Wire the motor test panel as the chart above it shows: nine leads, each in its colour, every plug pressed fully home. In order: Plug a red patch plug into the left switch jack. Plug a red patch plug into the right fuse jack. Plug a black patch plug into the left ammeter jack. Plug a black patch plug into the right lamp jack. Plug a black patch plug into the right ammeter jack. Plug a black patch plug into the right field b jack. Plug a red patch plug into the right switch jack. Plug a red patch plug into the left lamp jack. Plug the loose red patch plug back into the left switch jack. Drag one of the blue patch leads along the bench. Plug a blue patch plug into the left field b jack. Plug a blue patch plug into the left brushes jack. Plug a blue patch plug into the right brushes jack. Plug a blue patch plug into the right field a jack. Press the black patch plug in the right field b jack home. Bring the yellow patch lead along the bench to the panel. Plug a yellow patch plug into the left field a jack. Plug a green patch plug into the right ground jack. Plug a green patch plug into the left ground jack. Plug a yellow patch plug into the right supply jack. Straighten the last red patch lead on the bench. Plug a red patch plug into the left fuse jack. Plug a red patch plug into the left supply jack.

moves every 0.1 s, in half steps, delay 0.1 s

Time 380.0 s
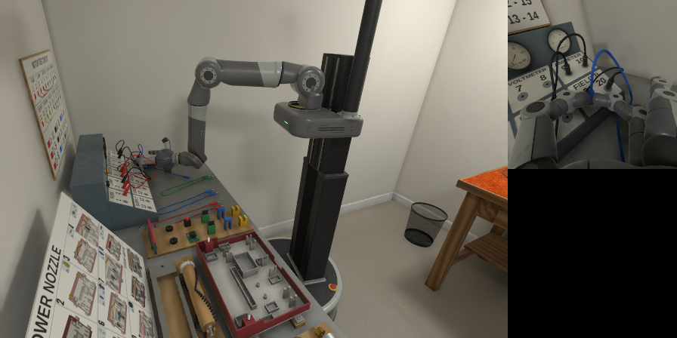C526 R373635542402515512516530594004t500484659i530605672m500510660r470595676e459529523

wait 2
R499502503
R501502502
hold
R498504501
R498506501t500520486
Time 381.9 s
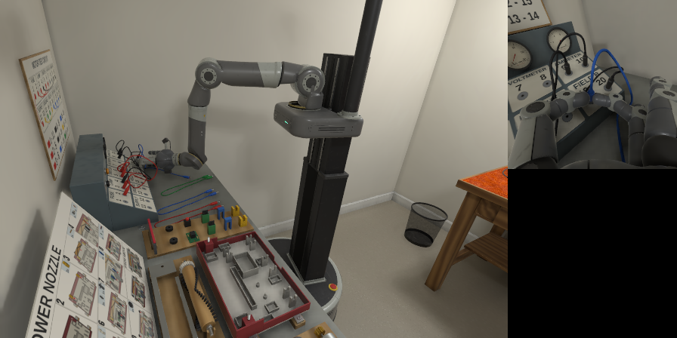C526 R373636542402514512516530594004t500484659i530605672m500510661r470595676e459530523

hold
R498508501t500518488i500502499m500474482r500503499
R501506502t500510493i500509494m500487490r500506497
R501504502t500500498i500514490m500502497r500518490
R499504503500500496500t500496499i500511492m500508499r500527482
R499500503499496485500t500495499m500509500r500529481e503470487
R500498504495494473500t500495500i500505496r500525481
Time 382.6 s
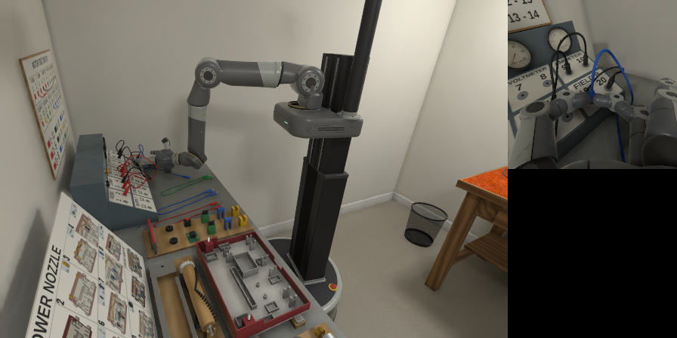C526 R372636542402515511515529595006t500483658i530616664m500512659r470603672e459529523

R502496504494494467500t500498500i500506495m500503501r500517486
R500494504493494465500i500506495r500513488
R496490502495492464500m500499500r500506495
R496488502496492466500r500498502
R499490503496492466500r500494506
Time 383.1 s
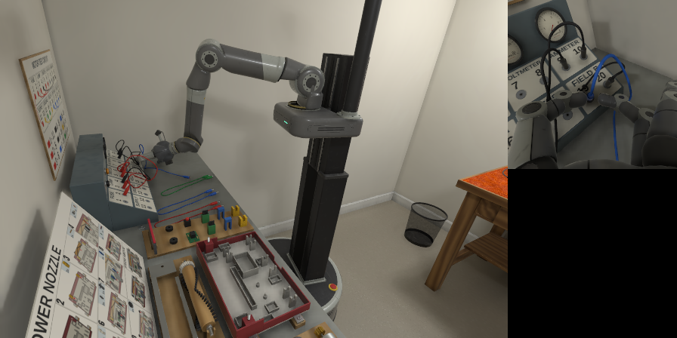C526 R372635543410543504517528595017t500479658i530624658m500519660r470631651e461512521

R499490503495490464500e514446513
R496490502496490466500e513450525
R497490504497492468500
R497492504498496479500
hold
